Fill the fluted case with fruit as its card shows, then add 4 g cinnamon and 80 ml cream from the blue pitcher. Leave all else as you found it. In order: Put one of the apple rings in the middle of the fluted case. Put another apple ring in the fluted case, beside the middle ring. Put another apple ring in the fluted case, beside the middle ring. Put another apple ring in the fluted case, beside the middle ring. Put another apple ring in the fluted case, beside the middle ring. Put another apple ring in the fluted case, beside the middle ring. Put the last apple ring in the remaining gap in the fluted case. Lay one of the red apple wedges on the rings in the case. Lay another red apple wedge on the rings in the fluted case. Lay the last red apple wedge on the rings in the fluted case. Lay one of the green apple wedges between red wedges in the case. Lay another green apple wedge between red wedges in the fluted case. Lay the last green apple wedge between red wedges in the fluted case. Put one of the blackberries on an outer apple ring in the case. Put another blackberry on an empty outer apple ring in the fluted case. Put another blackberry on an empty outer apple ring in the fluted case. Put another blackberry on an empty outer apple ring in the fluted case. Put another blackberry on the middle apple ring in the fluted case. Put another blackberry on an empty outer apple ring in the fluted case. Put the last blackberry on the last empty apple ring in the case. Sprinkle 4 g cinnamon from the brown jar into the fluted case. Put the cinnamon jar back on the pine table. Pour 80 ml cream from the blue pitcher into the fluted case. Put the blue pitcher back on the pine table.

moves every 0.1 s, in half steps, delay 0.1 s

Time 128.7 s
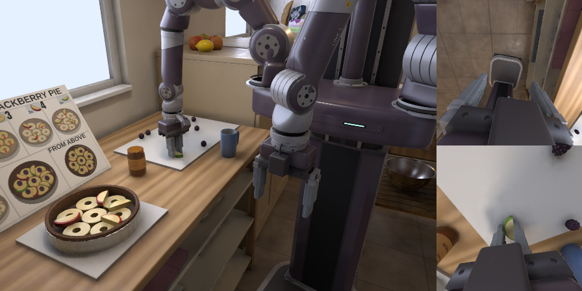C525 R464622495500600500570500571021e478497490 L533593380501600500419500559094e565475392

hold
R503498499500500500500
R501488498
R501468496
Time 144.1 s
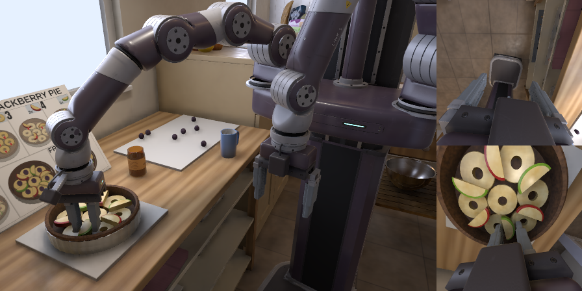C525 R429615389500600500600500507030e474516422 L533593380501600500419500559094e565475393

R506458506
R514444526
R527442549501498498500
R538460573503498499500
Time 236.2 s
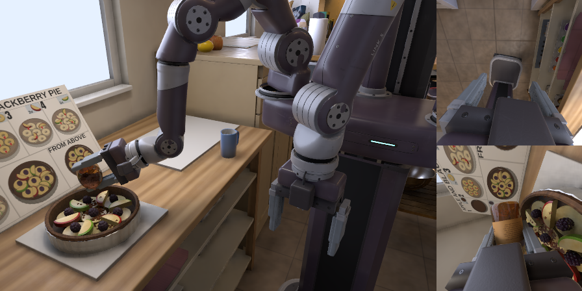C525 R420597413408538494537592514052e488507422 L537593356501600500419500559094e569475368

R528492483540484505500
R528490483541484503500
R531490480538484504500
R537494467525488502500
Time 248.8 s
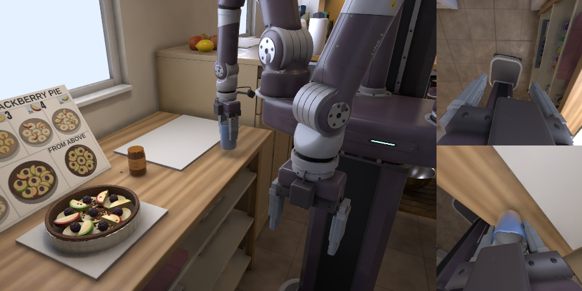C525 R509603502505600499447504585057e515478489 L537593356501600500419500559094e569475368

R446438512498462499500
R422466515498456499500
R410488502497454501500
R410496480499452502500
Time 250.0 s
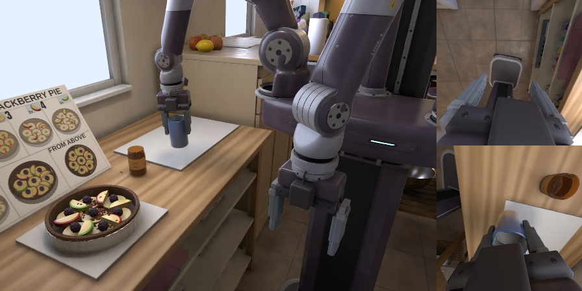C525 R469595477506600503400506505057e492474466 L537593356501600500419500559094e569475368

R470496405497452501500
R474496403497452501500
R475498404496452502500
R471498406496452502500
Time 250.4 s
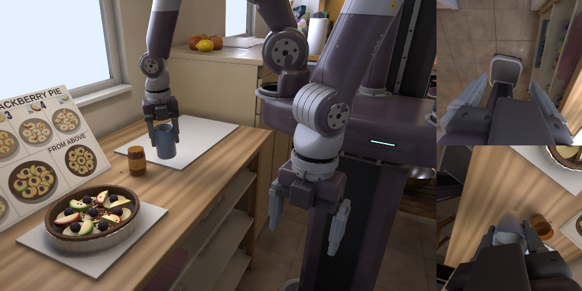C525 R461595455505600504406506466057e487474449 L537593356501600500419500559094e569475368

R462498409496452502500
R451496414496454502500
R443496421497454505500
R435496428499452512500
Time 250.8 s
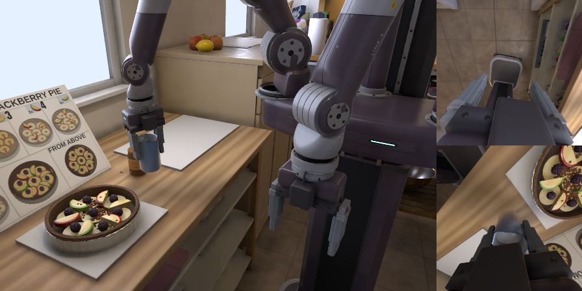C525 R451595437502600503423504436057e483476438 L537593356501600500419500559094e569475368

R431496427502452516500
R431496427502452518500
R432496426502452518500
R430496424499452519500
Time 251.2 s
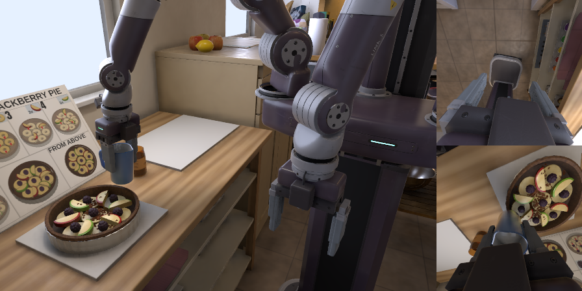C525 R436595421490599504450498413057e481481428 L537593356501600500419500559094e569475368

R434494429498452518500
R440494436498452518500
R450494445498454518500
R461494454498460518500
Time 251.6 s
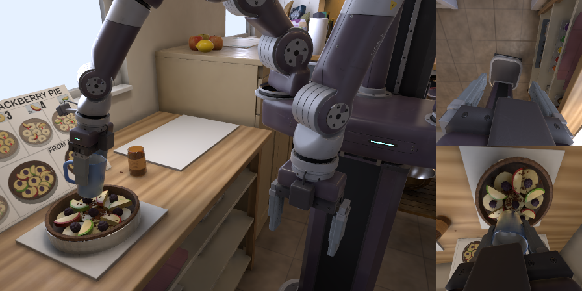C525 R424595409479598498479494402057e479484424 L537593356501600500419500559094e569475368

R471496464496466517500
R479496474494474516500
R487496487496482514500
hold
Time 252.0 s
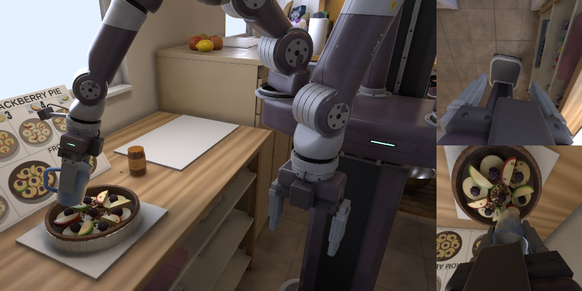C525 R417595402469594490504490401057e478486422 L537593356501600500419500559094e569475368

hold
hold
R490496486494498513500
R480496477491498525500
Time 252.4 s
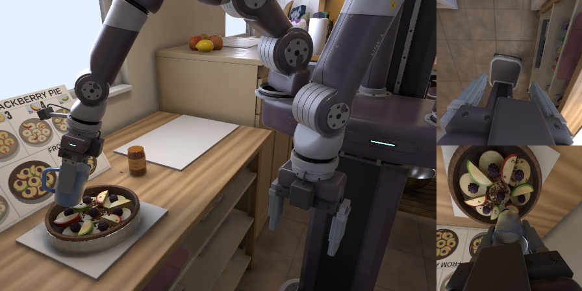C525 R416595401465593488505489401057e478487422 L537593356501600500419500559094e569475368

R482494483490498532500
R491492492488498533500
R496492495488500533500
R501494496488500528500
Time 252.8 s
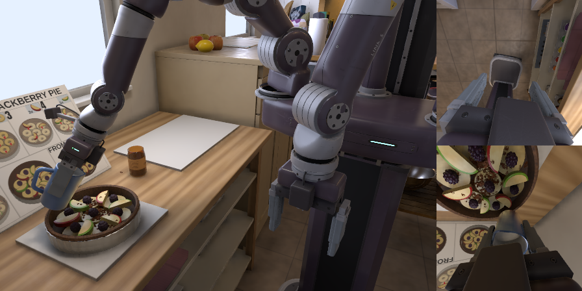C525 R413595399447583481509483402057e479487422 L537593356501600500419500559094e569475368

R501494498491500525500
R501494498492500519500
R502496501494500516500
R503498499494500516500
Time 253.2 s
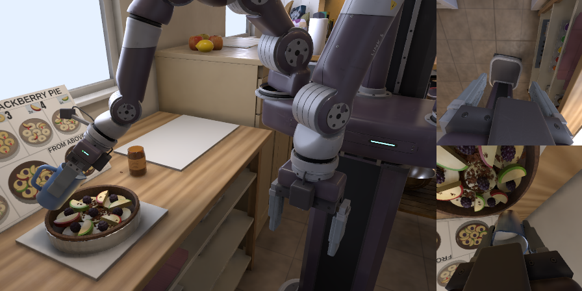C525 R413594398434571477512479403057e479490422 L537593356501600500419500559094e569475368

R503500499494500516500
R503498499494500516500
R503498499496500514500
R503498499496500514500
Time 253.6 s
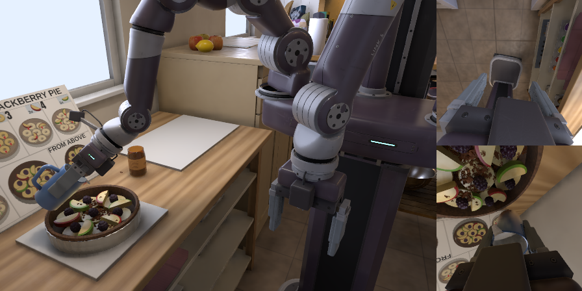C525 R412595398426562474514477404057e479494421 L537593356501600500419500559094e569475368

R503500499496500514500
R504500501494500516500
R504498501494500516500
R504498501494500513500
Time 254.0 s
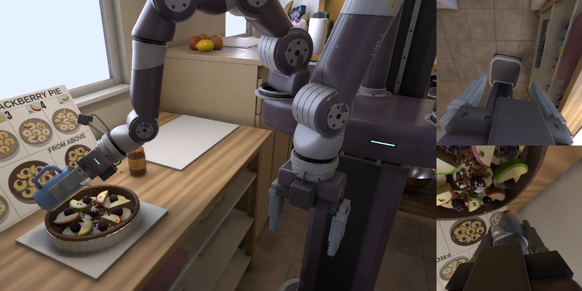C525 R413595398420554472516475404057e478497421 L537593356501600500419500559094e569475368

R503496499494500513500
R504496501496498514500
R504494501497498512500
R503494502495500511500
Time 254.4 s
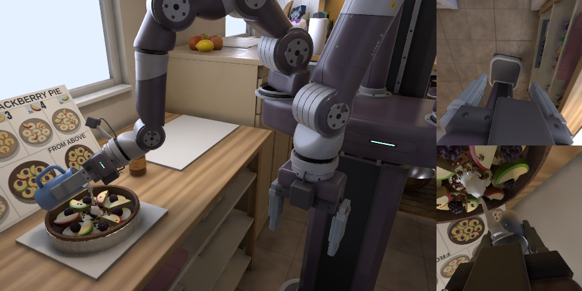C525 R413595398416544470520474406057e477502421 L537593356501600500419500559094e569475368

R503494502495502511500
R504494501497500512500
R503494499497500512500
R504496501495500511500
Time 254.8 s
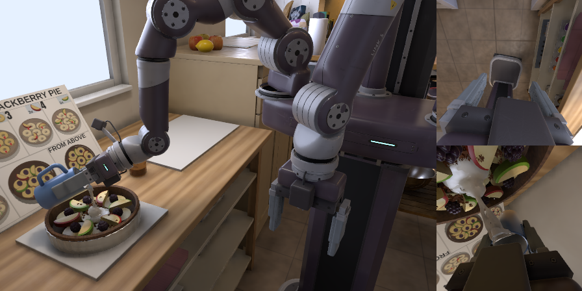C525 R413595398412537469522473406057e477506421 L537593356501600500419500559094e569475368

R504492501496500509500
R504488501496500509500
R504486501497500508500
R504488501497500508500
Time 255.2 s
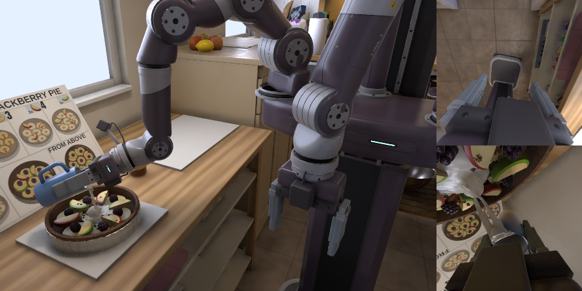C525 R413593398410530468523472407057e477508421 L537593356501600500419500559094e569475368

R504490501497500508500
R504492501497500508500
hold
hold
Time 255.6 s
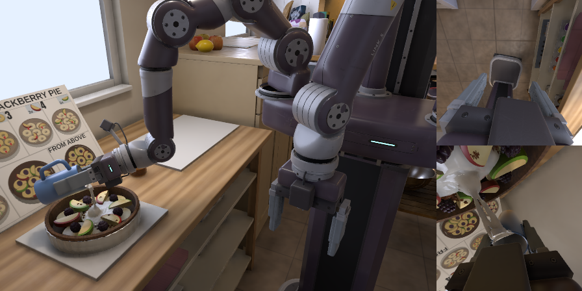C525 R413592399409526468524471407057e477509421 L537593356501600500419500559094e569475368

hold
hold
hold
hold
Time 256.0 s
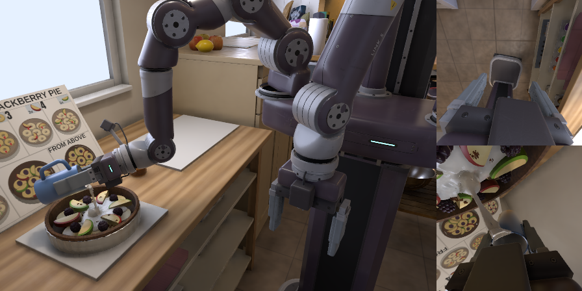C525 R413592398409526468524471407057e477509421 L537593356501600500419500559094e569475368

hold
hold
hold
hold
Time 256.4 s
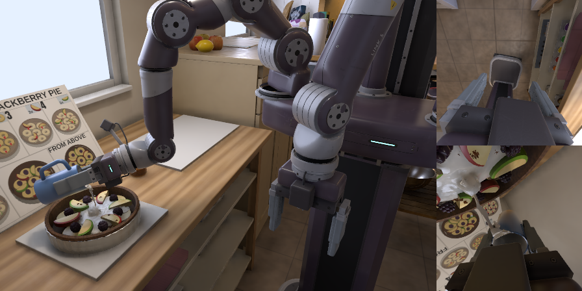C525 R413592398409526468524471407057e477509421 L537593356501600500419500559094e569475368

hold
hold
hold
hold
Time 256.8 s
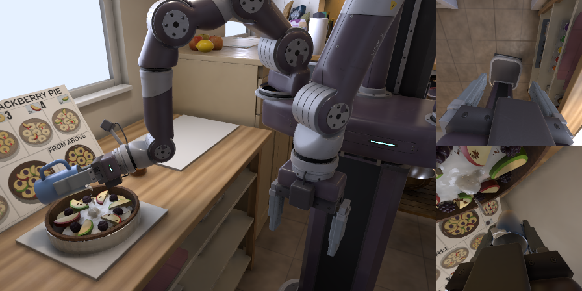C525 R413592398409526468524471407057e477509421 L537593356501600500419500559094e569475368

hold
hold
hold
hold
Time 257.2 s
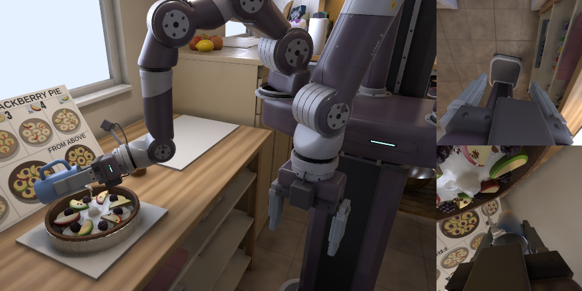C525 R413592398409526468524471407057e477509421 L537593356501600500419500559094e569475368

hold
hold
hold
hold
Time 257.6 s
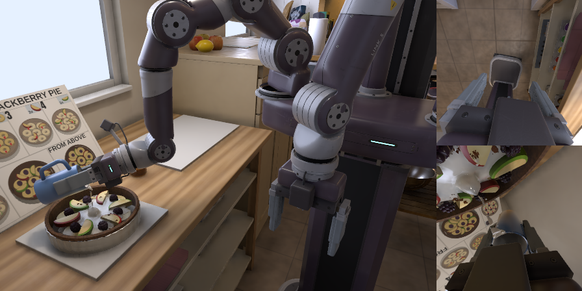C525 R413592398409526468524471407057e477509421 L537593356501600500419500559094e569475368

hold
hold
hold
hold
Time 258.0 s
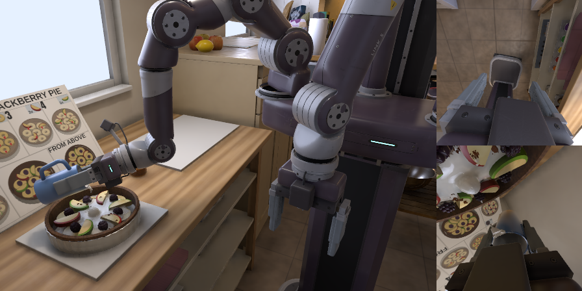C525 R413592398409526468524471407057e477509421 L537593356501600500419500559094e569475368

hold
hold
hold
hold
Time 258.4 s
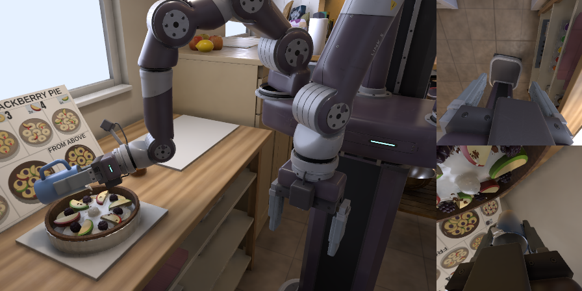C525 R413592398409526468524471407057e477509421 L537593356501600500419500559094e569475368

hold
hold
hold
hold
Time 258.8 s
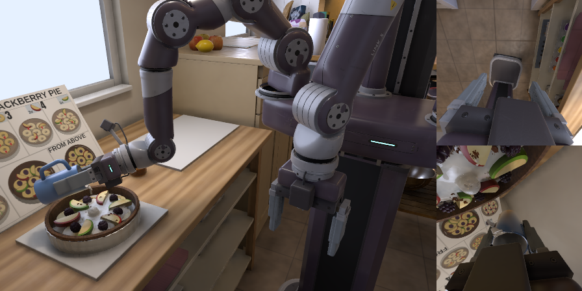C525 R413592398409526468524471407057e477509421 L537593356501600500419500559094e569475368

hold
hold
R502498501501500498500
R500506500506500487500
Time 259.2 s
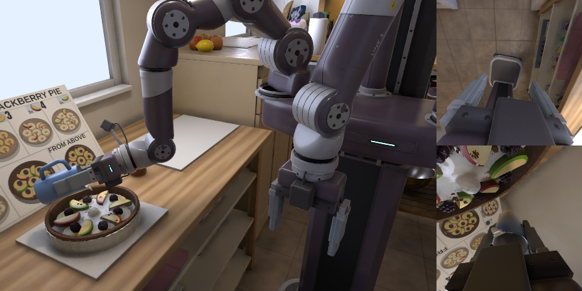C525 R413592398409526468524471407057e477509421 L537593356501600500419500559094e569475368

R498514499509500475500
R500514500511500469500
R500504500511500469500
R502496501511500469500
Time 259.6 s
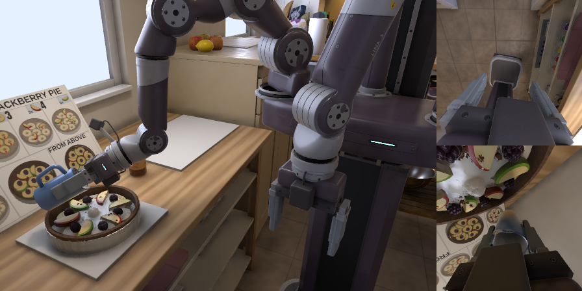C525 R412596398417547471519474405057e477501421 L537593356501600500419500559094e569475368

R503492502512500467500
R503488502512500467500
R503490502511500469500
R505492503511500469500
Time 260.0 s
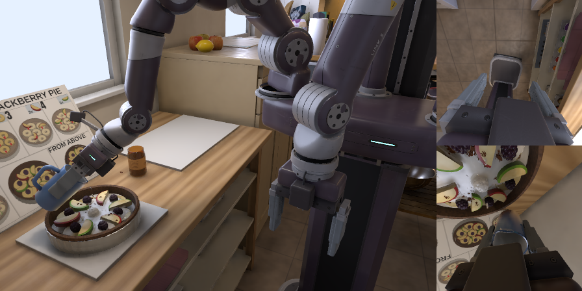C525 R413595398431568475513478403057e479492422 L537593356501600500419500559094e569475368

R507496504513500470500
R508496503513500470500
R508496503511502469500
R508498506512502467500
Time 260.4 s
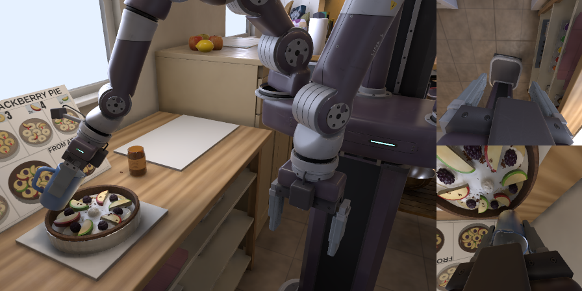C525 R414595399449584482508484402057e479488421 L537593356501600500419500559094e569475368

R509498504511500469500
R509496504509500475500
R508496503507500483500
R506496502504500491500
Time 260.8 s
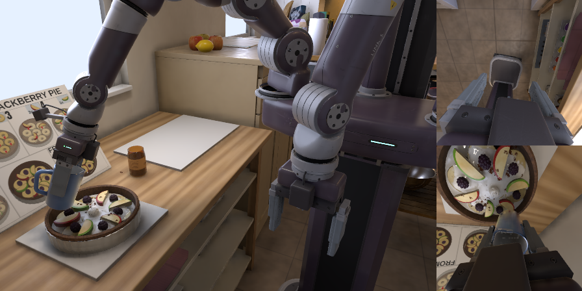C525 R415595399465593488506489401057e478488421 L537593356501600500419500559094e569475368

Re492498497 Le500500500
hold
hold
hold
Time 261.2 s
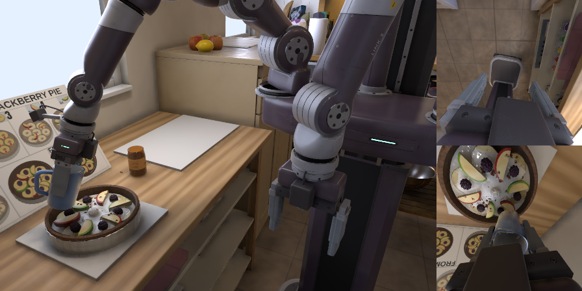C525 R415595399468594489506490401057e476488421 L537593356501600500419500559094e569475368

hold
hold
hold
hold
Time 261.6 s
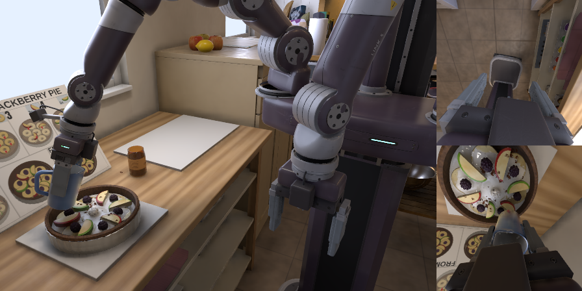C525 R415595399468594489506490401057e477488421 L537593356501600500419500559094e569475368

hold
hold
hold
hold
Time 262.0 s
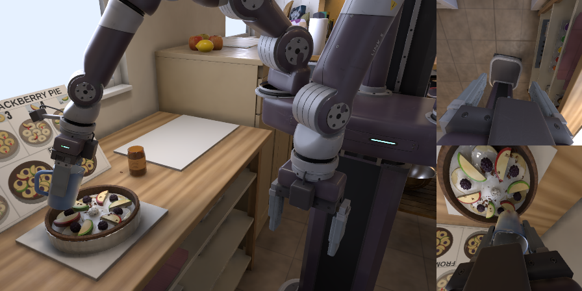C525 R415595399468594489506490401057e476488421 L537593356501600500419500559094e569475368

hold
hold
hold
hold
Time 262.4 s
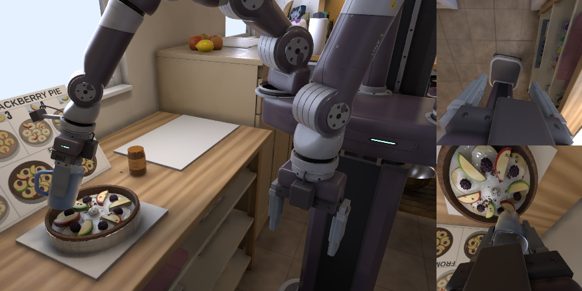C525 R415595399468594489506490401057e476488421 L537593356501600500419500559094e569475368

hold
hold
hold
hold
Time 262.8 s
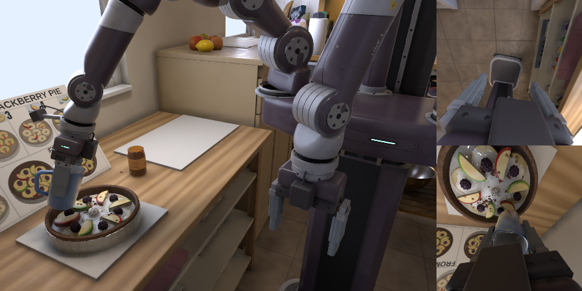C525 R415595399468594489506490401057e476488421 L537593356501600500419500559094e569475368

hold
hold
hold
hold
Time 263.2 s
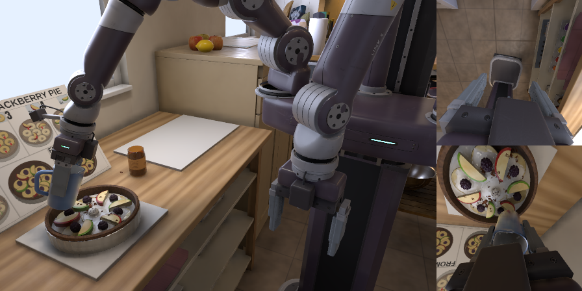C525 R415595399468594489506490401057e476488421 L537593356501600500419500559094e569475368

hold
hold
hold
hold
